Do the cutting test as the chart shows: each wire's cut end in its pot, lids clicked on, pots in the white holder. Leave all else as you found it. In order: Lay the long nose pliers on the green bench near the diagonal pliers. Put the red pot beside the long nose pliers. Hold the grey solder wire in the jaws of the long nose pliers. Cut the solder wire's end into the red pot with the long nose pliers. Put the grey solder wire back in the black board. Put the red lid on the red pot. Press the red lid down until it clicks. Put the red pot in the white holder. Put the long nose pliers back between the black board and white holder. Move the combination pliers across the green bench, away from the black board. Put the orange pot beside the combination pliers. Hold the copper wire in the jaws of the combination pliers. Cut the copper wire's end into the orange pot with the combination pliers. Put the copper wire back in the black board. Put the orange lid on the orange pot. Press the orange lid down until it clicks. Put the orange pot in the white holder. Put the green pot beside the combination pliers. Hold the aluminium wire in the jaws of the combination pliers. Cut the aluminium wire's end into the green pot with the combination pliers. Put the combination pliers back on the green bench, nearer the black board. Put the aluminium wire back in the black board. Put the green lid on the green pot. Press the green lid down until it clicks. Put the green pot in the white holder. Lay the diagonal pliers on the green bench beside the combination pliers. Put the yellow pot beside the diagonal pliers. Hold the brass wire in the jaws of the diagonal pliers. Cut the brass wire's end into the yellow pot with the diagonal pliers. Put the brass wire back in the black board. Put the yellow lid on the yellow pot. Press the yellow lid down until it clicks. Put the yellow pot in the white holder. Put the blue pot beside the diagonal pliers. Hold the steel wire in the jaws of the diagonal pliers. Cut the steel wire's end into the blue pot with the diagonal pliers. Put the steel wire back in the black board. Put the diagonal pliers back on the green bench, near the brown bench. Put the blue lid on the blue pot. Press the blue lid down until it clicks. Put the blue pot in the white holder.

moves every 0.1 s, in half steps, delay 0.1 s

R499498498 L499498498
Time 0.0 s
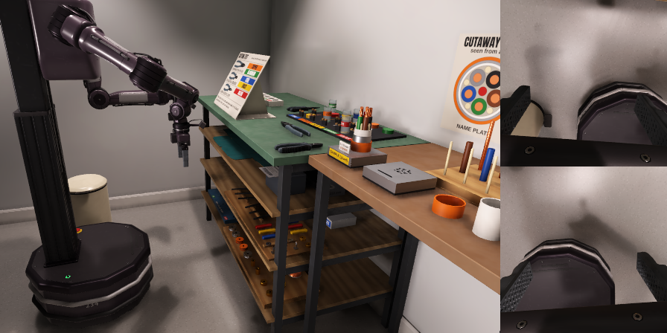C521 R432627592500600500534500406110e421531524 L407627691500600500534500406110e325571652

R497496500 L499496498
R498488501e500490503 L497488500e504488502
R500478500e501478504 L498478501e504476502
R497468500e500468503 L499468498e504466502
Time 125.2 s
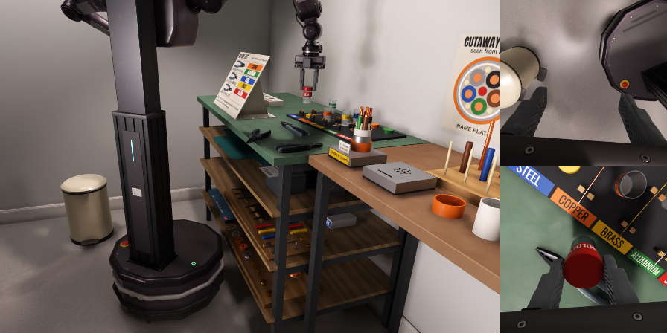C521 R558551601500600500590500456040e520434553 L365583680500600500560500420075e300475679

R478498603502520499500
R477498602502520499500
R478498600500522500500
R482498584500518500500
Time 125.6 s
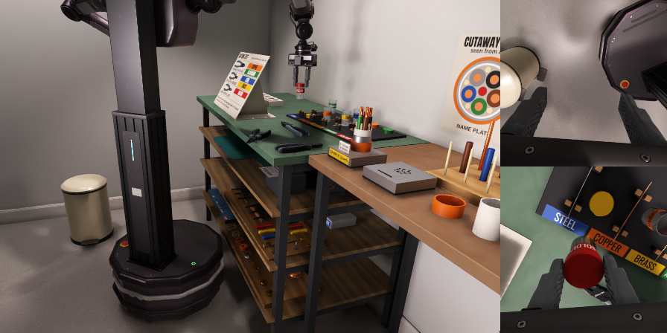C521 R554551624500600500582500442040e529447560 L365583680500600500560500420075e300475679

R489500549500510500500
R494498521
R495498510500502500500
R495498510500502500500
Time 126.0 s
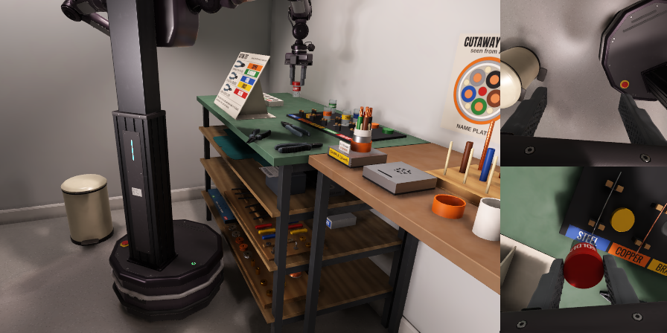C521 R552551634500600500577500437040e535460565 L365583680500600500560500420075e300475679

R495498512500502500500
R495500512500504500500
R496500514
R495500512501504502500
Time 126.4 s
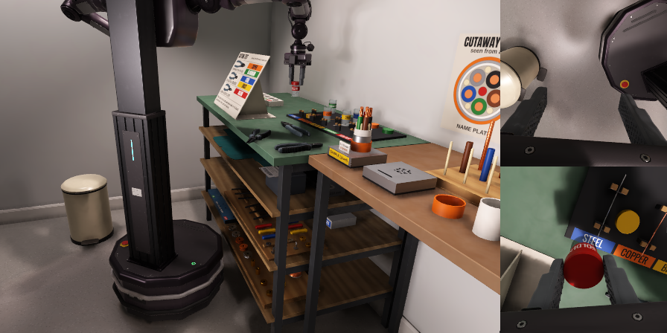C521 R551551637500600500576500435040e536465567 L365583680500600500560500420075e300475679

R494500511
R496498511502502499500
R496496514500502497500e505520512
R495498515500502500500
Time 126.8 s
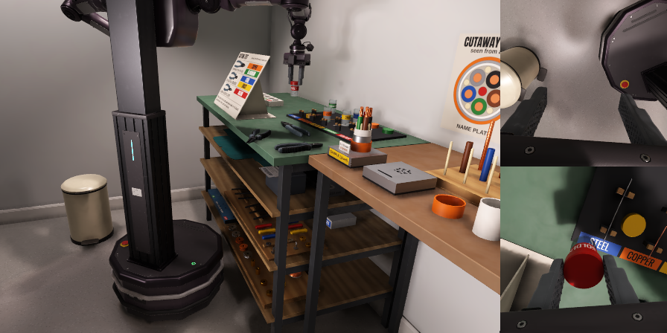C521 R551551640500600500574500433040e537468569 L365583680500600500560500420075e300475679

R493500514500502500500e506496519 Le503502503
R495498515500504500500e507492520
R492494546499510498500e515490551 Le500500503
R485496584499518498500e522492590 Le500500503
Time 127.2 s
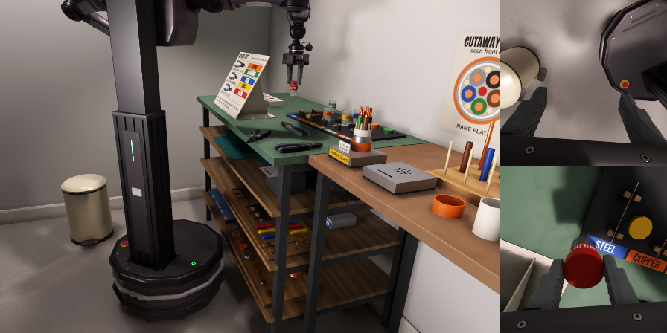C521 R550551643499600501573501432040e537470572 L365583680500600500560500420075e300474679

R481494619499524498500e522494621
R481488638497528497500e518484640
R481488628499526496500e503474629 Le500502500
R478496606500522497500e492470607
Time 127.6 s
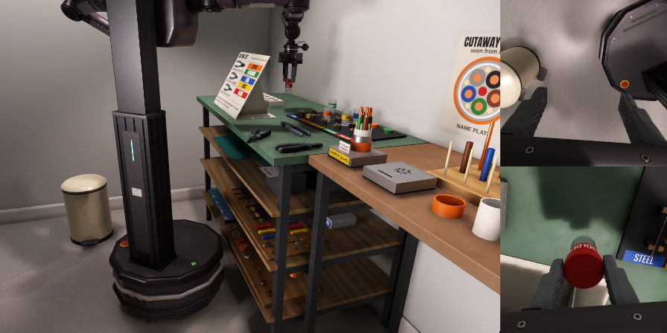C521 R546551667500600499561500421040e541469592 L365583680500600500560500420075e300475679

R477498599502520499500e482466608
R479496598503520500500e472470611
R481496601503520500500e464474608
R481498601500520500500e454490609
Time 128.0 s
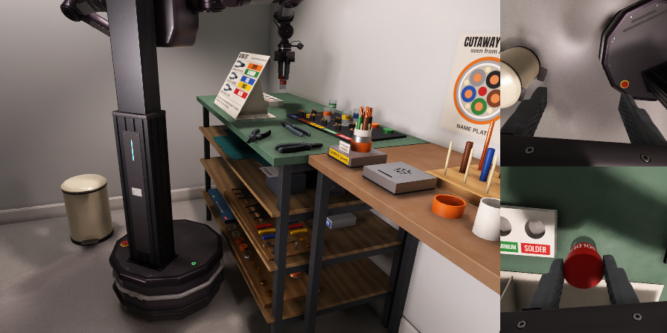C521 R541550689500600500547500412040e537462616 L365582680500600500560500420075e300475679

R483498588500520500500e452502594
R485500568502520499500e458510571
R490498538502514499500
hold
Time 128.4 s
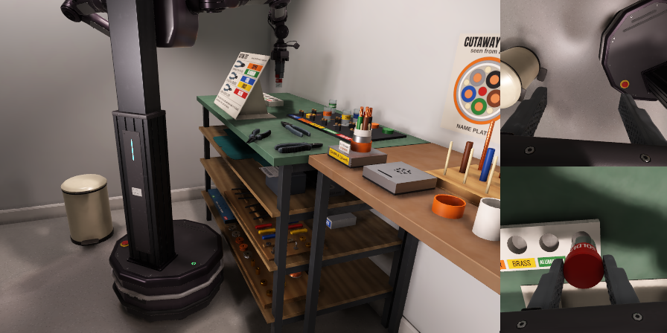C521 R538551708500600500534499406040e527461636 L365583680500600500560500420075e300475679

hold
hold
hold
hold
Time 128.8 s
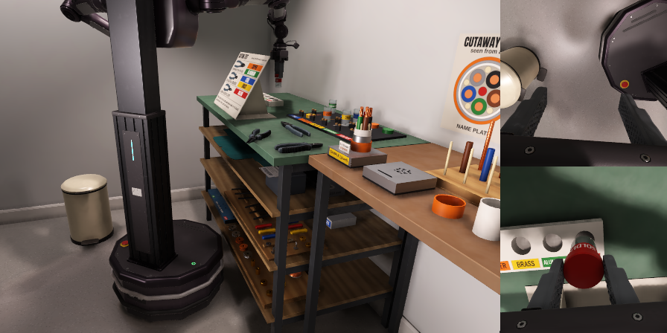C521 R538550708500600500533500405040e526461637 L365583679500600500560500420075e300475679

R499498498
hold
hold
R499502496
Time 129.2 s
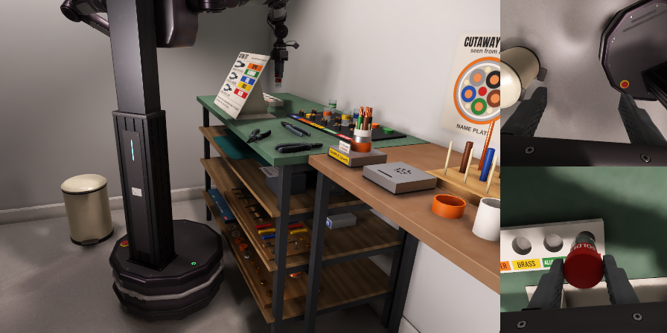C521 R538550708500600500533500406040e526461637 L365583680500600500560500420075e300475679

R493524492502500499500
R487548490
R487554488502500499500
R489548491503500497500
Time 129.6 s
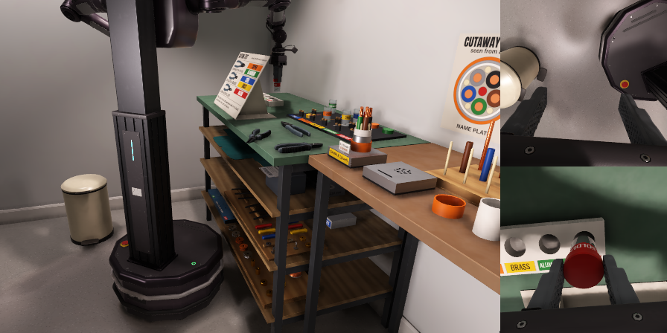C521 R536557707501600500533500406040e527464637 L365583680500600500560500420075e300475679

R492540494
R496530495
R499516498
hold
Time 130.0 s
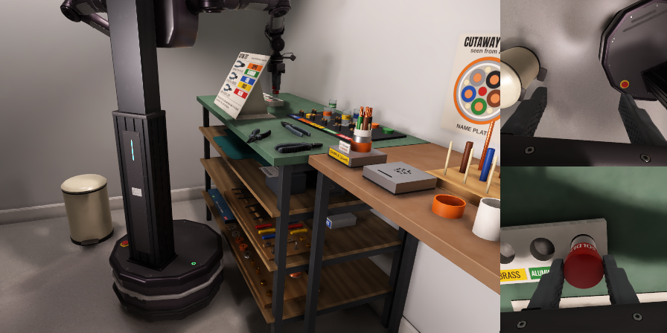C521 R535566706502600501533501406040e527469636 L365583680500600500560500420075e300475679

hold
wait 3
R502496496
hold
hold
